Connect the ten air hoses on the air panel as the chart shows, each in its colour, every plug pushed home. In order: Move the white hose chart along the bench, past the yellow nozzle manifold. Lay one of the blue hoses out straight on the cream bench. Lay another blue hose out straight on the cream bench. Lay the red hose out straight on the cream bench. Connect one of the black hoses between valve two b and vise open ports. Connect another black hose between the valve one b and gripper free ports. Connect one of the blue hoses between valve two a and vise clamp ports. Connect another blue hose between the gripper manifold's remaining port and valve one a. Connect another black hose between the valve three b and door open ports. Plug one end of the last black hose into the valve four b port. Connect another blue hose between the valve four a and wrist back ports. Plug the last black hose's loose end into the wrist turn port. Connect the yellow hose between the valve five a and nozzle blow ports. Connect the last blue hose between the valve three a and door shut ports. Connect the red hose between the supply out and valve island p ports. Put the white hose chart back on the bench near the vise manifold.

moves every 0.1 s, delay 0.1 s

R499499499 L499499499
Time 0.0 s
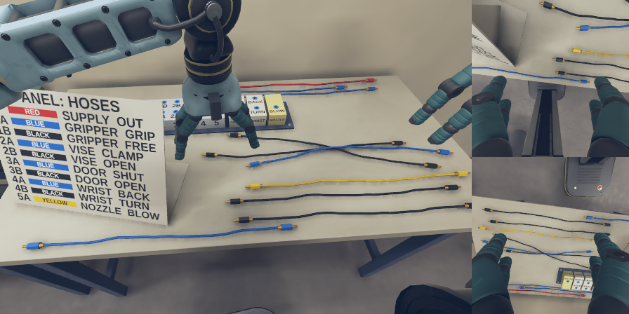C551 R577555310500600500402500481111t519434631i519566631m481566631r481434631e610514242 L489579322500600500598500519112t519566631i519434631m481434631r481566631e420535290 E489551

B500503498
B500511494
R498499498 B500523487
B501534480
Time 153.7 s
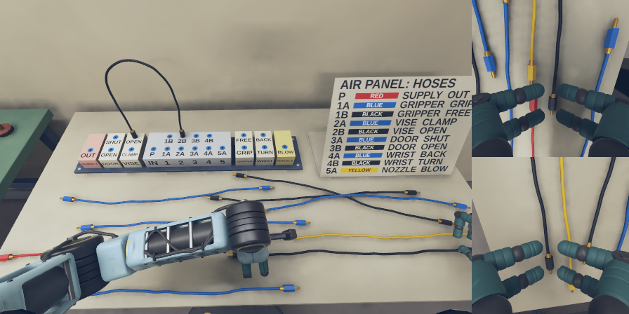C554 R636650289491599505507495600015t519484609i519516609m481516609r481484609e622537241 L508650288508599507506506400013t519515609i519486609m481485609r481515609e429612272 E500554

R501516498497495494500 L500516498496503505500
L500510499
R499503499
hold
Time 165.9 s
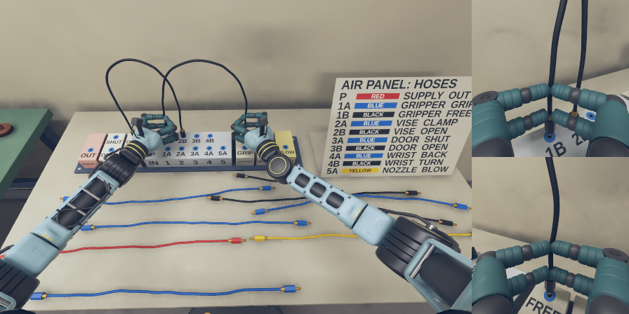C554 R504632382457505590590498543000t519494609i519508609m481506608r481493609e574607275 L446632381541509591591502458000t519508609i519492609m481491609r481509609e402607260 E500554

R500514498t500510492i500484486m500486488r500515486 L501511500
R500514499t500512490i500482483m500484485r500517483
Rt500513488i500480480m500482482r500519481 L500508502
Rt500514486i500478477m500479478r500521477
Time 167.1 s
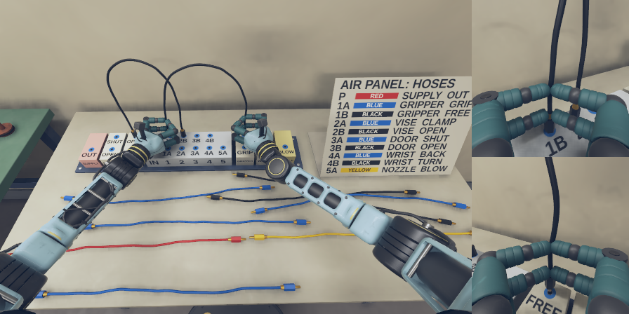C554 R504633383457505590590498543000t519494608i519508609m481507609r481493609e573607277 L445636383542508591591502458000t519508609i519492609m481490609r481509609e404608263 E500554

R500484500m500479476r500522475 L500513500e510505500
R499485500t500513487i500480479m500481480r500520479 L500513501e509505500
R499491501t500511491i500482484m500484485r500517484 Li500505497e508504501
Rt500509493i500486488m500487489r500514488 L500509502t500496497i500506496m500506496r500495497
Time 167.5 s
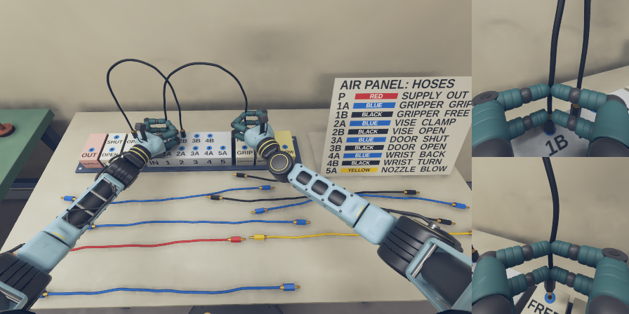C554 R504629383457505590590498543000t519494608i519508609m481507608r481493609e574607277 L445637383541508591591502458000t519508609i519492609m481490609r481509608e405608264 E500554

Rt500508494i500487490m500489491r500512490 L500502500m500507496r500494497
L499499500t500495497i500507495r500493496
L499498500r500494496
Rm500488490 Lt500497498i500504497m500505498r500496498
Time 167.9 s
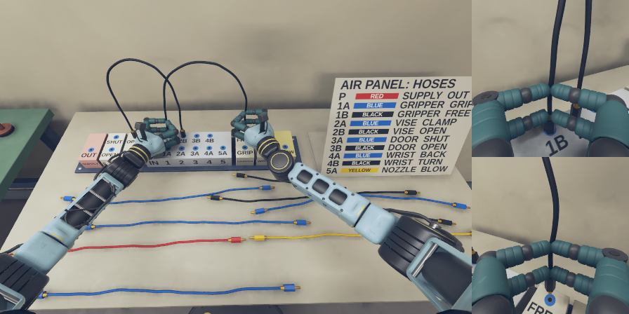C554 R504629382457505590590498543000t519494609i519508610m481507609r481493609e575606276 L445637382541510591591502459000t519508609i519492609m481491608r481509608e404608262 E500554

L500499499
R501499498
hold
R501500499
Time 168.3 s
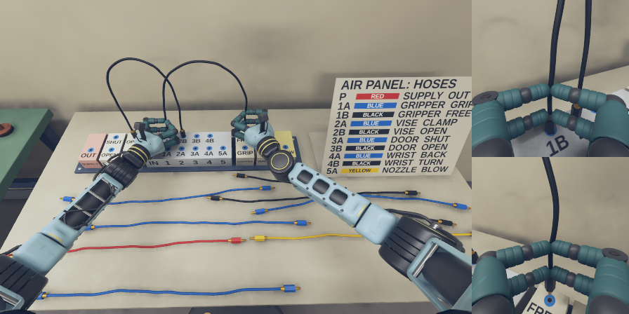C554 R504629382457505590590498543000t519494609i519508610m481507609r481493609e575606276 L445637382541509591591502459000t519508609i519492609m481491609r481509609e404608261 E500554

R500504499
R500508499499500499500
R500510499
R500510499
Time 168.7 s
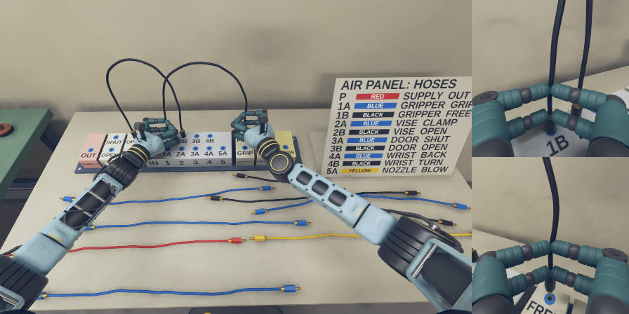C554 R504630382457506590590498543000t519494609i519508610m481507609r481493609e575607275 L445637382541509591591502459000t519508609i519492609m481491609r481509609e404608261 E500554

R500510499
R500510499
R500511499
R500511499
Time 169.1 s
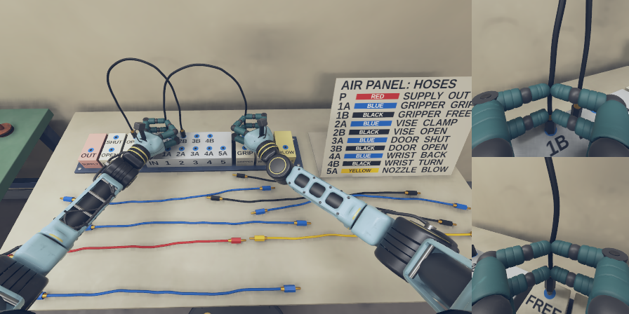C554 R504634382457506590590497543000t519494609i519508610m481507609r481493609e574607275 L445637382541509591591502459000t519508609i519492609m481491609r481509609e404608261 E500554

R501510499t500509493i500486488m500487489r500514489
Rt500510491i500483485m500485486r500516486
R501505499t500512489i500481482m500483483r500518483
Rt500513488i500480479m500481481r500520480 L501500500
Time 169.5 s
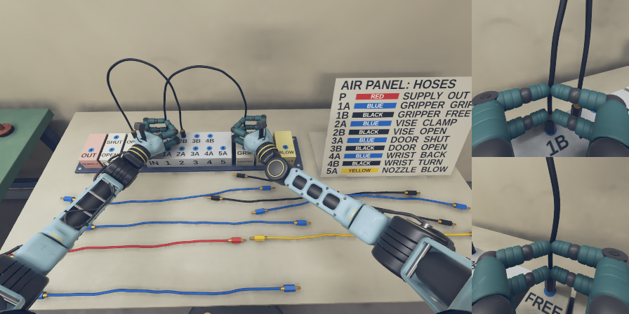C554 R504635383457506590590497543000t519494609i519508610m481507609r481493609e573607276 L445637382541509591591502459000t519508609i519492609m481491609r481509609e405608262 E500554

Rt500514486i500478476m500479478r500521477
Rt500516484i500477473m500478475r500522474
R501507498i500477474
R501511498
R501514497
R502517497
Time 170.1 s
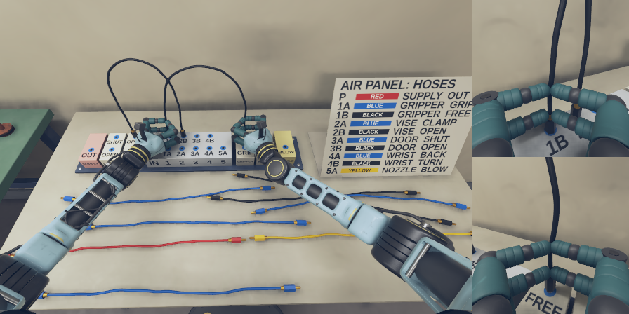C554 R504636383457506590590497543000t519494609i519507609m481507609r481493609e572607277 L445637382541509591591502459000t519508609i519492609m481491609r481509609e405608262 E500554

R502518497
R502517498
R501514500
R500514501
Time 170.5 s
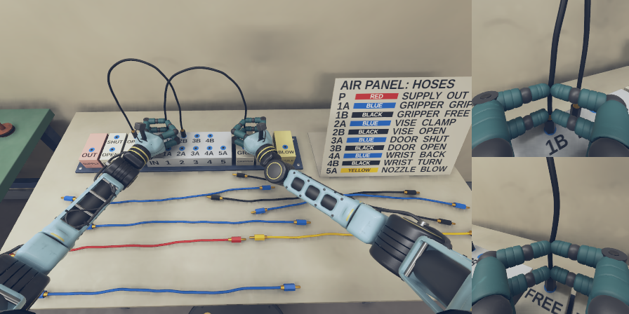C554 R504637383457505590590497543000t519494609i519507609m481507609r481493609e572607278 L445637383541509591591502459000t519508609i519492609m481491609r481509609e405608263 E500554

R500510501
R501504500
R501500499
hold
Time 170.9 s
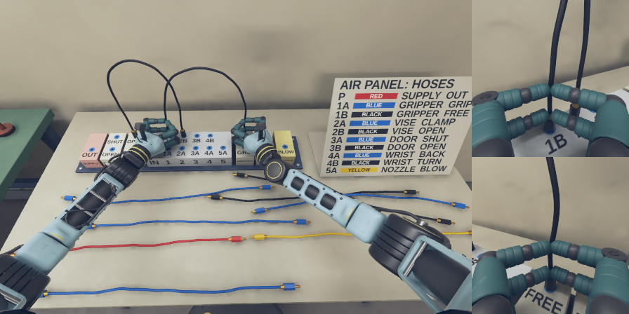C554 R504637384457506590590497543000t519494609i519507609m481507609r481493609e571607278 L445637383541509591591502459000t519508609i519492609m481491609r481508609e405608263 E500554

hold
R501500499
hold
hold
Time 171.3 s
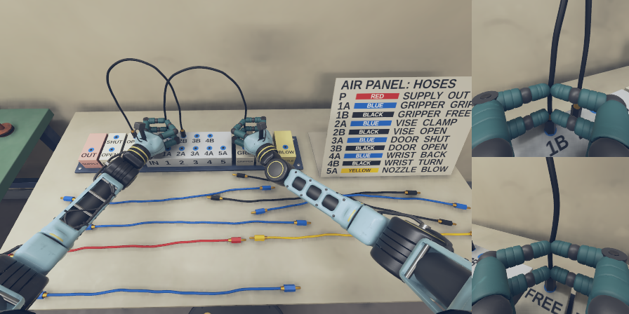C554 R504637382457507590590498543000t519494609i519507609m481507609r481493609e572607276 L445637382541509591591502459000t519508609i519492609m481491609r481508608e404608262 E500554

R501500498t500514486i500479477m500480478r500521478 Lt500498498i500503497m500503497r500497498
Rt500505493i500489488m500489489r500511489 L500500499t500502499i500499498m500499498r500501499
Rt500494499i500502497m500503498r500497498 L500500498t500506500i500494500m500495500r500506501
R503501495t500491500i500508499m500508500r500492500 L498500495t500507500i500493500m500494500r500507501
R509500481t500490502i500509501m500509501r500491501 L493499481m500495501r500506501
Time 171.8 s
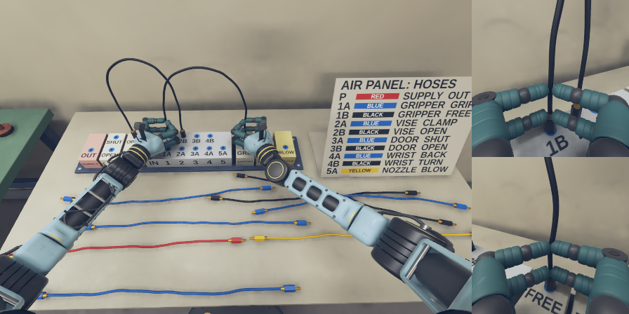C554 R504637382457506590590498543000t519493607i519508608m481508608r481492608e572607276 L445637382541509591591502459004t519510609i519490608m481489608r481510608e404608261 E500554

R517499465i500508501m500508502r500492502 L486498466
R523497452t500498501i500504501m500503501r500497501 L481497452r500501500
R526495447i500501500e541501464 L478496447
R526496447t500501500i500499500r500501500e541496465 L478497446
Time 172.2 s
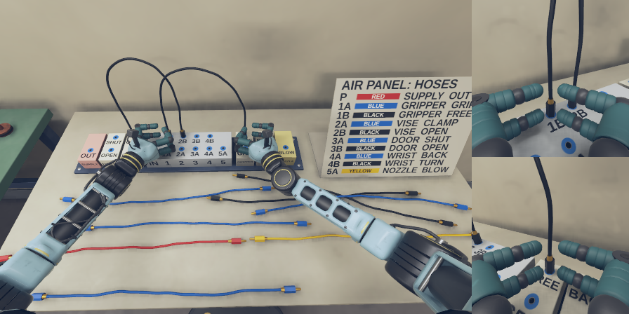C554 R508637373457507590590498543017t519483609i519517609m481516609r481484609e579609268 L441637373541510591591501459015t519515609i519484609m481485609r481516609e400608252 E500554

R524497451e538493468 L478498450
R517498464 L485498464
hold
R504498492
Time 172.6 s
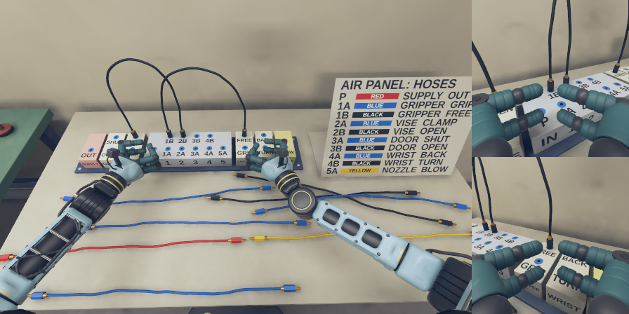C554 R515636358457507590590498543015t519484609i519516609m481516609r481484609e591608258 L434636358541510591591502459015t519515609i519484609m481485609r481516609e394605238 E500554

hold
hold
hold
R505497493498495498500r500499500 L498497492499501501500t500499499i500502499m500502499r500498499
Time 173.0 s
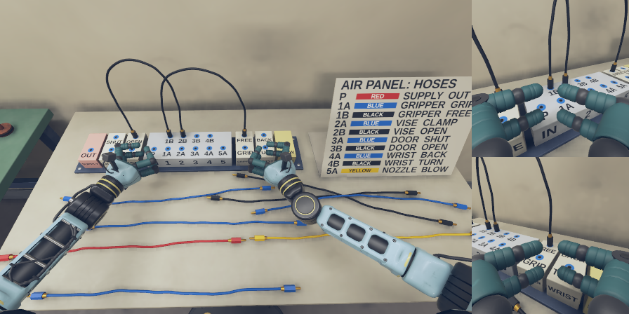C554 R516636356457507590590498543015t519484609i519516609m481516609r481484609e592608256 L434636356541509591591502459015t519515609i519484609m481485609r481516609e393605236 E500554

R509496489496491495500 L497496487499502502500t500497498i500504497m500504497r500495497
R513495488493485493500 L500495486498502503500t500499499i500501499m500501499r500498499
R516495490491482491500 L505496488497503504500t500500501i500500501m500500501r500500501
R521495492489480490500 L512496491496503505500
